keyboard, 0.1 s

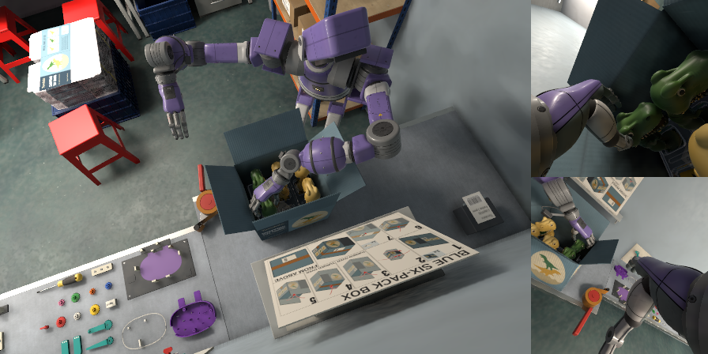R -359 895 548, -6 99 -16, 23 -14 -96, 96, tips 15 -36 106, 21 130 107, 4 130 109, -13 131 104. L -81 1082 279, 1 91 -42, 92 15 35, 62, tips 15 -8 124, 21 -86 125, 4 -85 126, -13 -86 122. Base. Camera 2097, -7 94 34, 100 8 0

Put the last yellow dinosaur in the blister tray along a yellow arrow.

L> r21 w1
